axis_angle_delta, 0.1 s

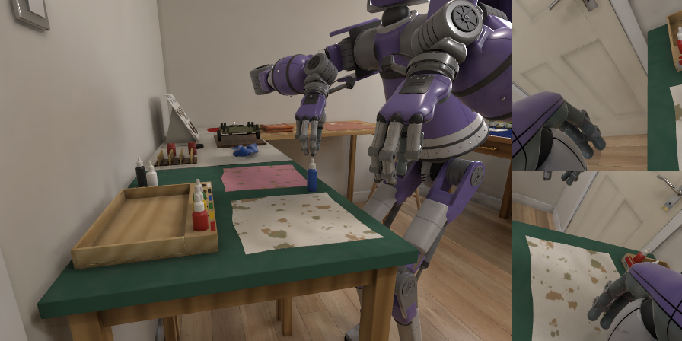R 378 33 117, 0 0 -100, 78 62 0, 43, tips 15 18 125, 24 76 126, 6 76 125, -10 40 66. L 450 344 142, 0 0 -100, -94 -34 0, 43, tips 15 -18 124, 24 -76 125, 6 -76 125, -10 -41 66. Base. Camera 797 637 259, -38 -89 -26, -92 40 -3

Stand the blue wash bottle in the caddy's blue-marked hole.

right position: 0.1 -0.1 -1.4; thumb: 0.0 0.0 0.0; ring: -0.1 0.0 0.0
left position: 0.0 0.0 0.0; gripper: 4.3; thumb: 0.0 0.0 0.0; ring: 0.0 0.0 0.0
base: 0.0 0.0 0.0
